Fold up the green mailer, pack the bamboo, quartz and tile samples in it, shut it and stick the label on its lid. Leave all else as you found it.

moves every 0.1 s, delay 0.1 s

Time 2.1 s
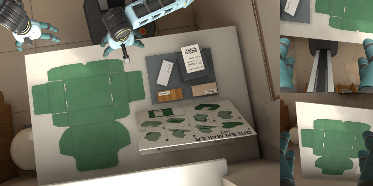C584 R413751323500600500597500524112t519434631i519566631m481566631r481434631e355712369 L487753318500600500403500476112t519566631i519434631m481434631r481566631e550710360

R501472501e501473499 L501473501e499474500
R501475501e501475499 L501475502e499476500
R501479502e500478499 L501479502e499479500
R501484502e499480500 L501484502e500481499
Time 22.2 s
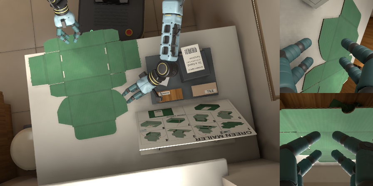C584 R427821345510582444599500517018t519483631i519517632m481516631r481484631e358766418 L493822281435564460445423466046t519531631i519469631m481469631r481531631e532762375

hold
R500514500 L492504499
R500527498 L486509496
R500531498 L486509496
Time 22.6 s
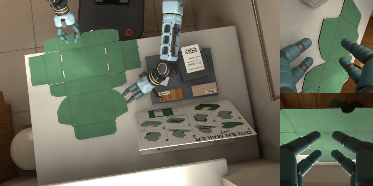C584 R427823345510582443599500516018t519483631i519517632m481516631r481484631e359767418 L492823281435564460445423466046t519531631i519469631m481469631r481531631e530762374

R499525500 L491505498
R499514502 L486500499
L478499498
L470499496
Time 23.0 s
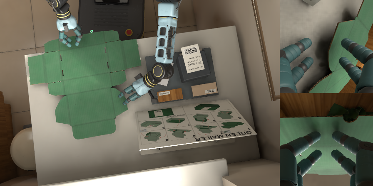C584 R427831344510582443599500516017t518483631i519517631m481516631r481484631e360768418 L487825279435564460445423466047t519531631i519469631m481469631r481531631e527761372

L467500495
L466499495
R500499500 L469499495
R501486498498500500500i500499500 L478499497
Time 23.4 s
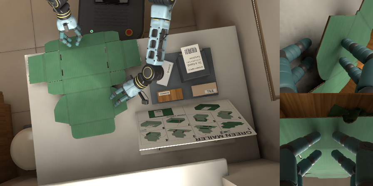C584 R426831344510582444599500517017t518484631i519517631m481516631r481484631e360768418 L474825277435564460445423466047t519531631i519469631m481469631r481531631e520759369

R503474494495500500500
R506475486489500499500t500499501
R510485479484500497500
R512495475481500496500
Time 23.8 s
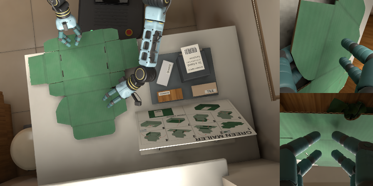C584 R428824341510578438599500517017t519483631i519516631m481516631r481484631e360768418 L471825276435564460445423466047t519531631i519469631m481469631r481531631e518759368

R512499474480500496500i500501500
R511502477481500497500t500501499
R510505481484500498500 L500498502499501500500
R507512488489500498500 L499491505496505499500
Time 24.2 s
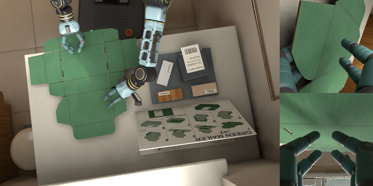C584 R431824332513562422599500516017t519483631i519517631m481516631r481484631e366771419 L471825276435564460445423466047t519531631i519469631m481469631r481531631e518759368

R504517495 L498485509493509498500
R501515500 L497481512490514497500
L497482513488517497500
L496484513486518498500m500502500
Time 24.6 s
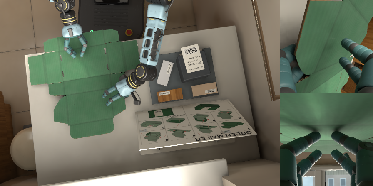C584 R433827329514555418599499516016t518483631i519516630m481516631r481484631e369772420 L471820280431562462439422483047t519531631i519469631m481466631r481531631e522761372

L496487513486518499500m500503500
Rt501500501 L496487514485518499500m500504500
R499508501 L497487515485518499500m500505500
Ri500502502 L497488516485518499500m500506500
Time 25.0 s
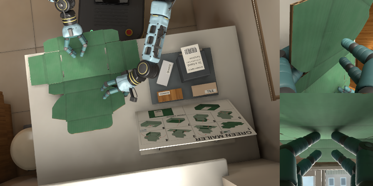C584 R433827329514555418599499516016t518483631i519516630m481516631r481484631e369772420 L469815285425557467437423510047t519531631i519468631m481466631r481531631e525764375

Ri500502502 L497488516486518500500m500506500
R499508501501499501500i500503502 L497489516486518500500m500507499
L497490516485517500500i500501500
Rt502500501 L497492516484517500500m500507499
